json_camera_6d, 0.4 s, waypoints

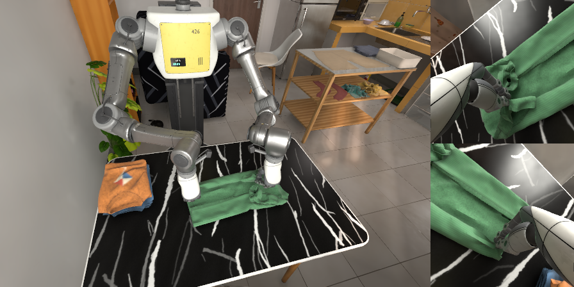R -96 189 818, -19 28 94, 23 94 -23, 0, tips 18 48 134, 27 56 136, 2 52 134, -12 50 131. L 185 150 851, -20 29 94, -23 -94 24, 0, tips 18 -45 135, 27 -55 136, 7 -53 136, -11 -51 132. Base. Camera 1461, 4 -74 -67
{"right": {"position": [-0.096, 0.189, 0.818], "rotation": [0.953, -0.173, 0.248, 0.232, 0.945, -0.232], "gripper": 0.000, "thumb": [0.018, 0.048, 0.134], "index": [0.027, 0.056, 0.136], "middle": [0.002, 0.052, 0.134], "ring": [-0.012, 0.050, 0.131]}, "left": {"position": [0.185, 0.150, 0.851], "rotation": [-0.953, 0.169, -0.250, -0.230, -0.943, 0.241], "gripper": 0.000, "thumb": [0.018, -0.045, 0.135], "index": [0.027, -0.055, 0.136], "middle": [0.007, -0.053, 0.136], "ring": [-0.011, -0.051, 0.132]}, "base": [0.000, 0.000, 0.000]}

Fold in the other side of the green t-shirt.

{"right": {"position": [-0.094, 0.194, 0.815], "rotation": [0.953, -0.172, 0.249, 0.230, 0.946, -0.228], "gripper": 0.000, "thumb": [0.025, 0.091, 0.107], "index": [0.017, 0.027, 0.122], "middle": [0.006, 0.042, 0.128], "ring": [-0.011, 0.051, 0.131]}, "left": {"position": [0.187, 0.157, 0.847], "rotation": [-0.956, 0.169, -0.239, -0.226, -0.945, 0.237], "gripper": 0.000, "thumb": [0.025, -0.090, 0.108], "index": [0.017, -0.027, 0.121], "middle": [0.005, -0.038, 0.127], "ring": [-0.011, -0.052, 0.132]}, "base": [0.000, 0.000, 0.000]}
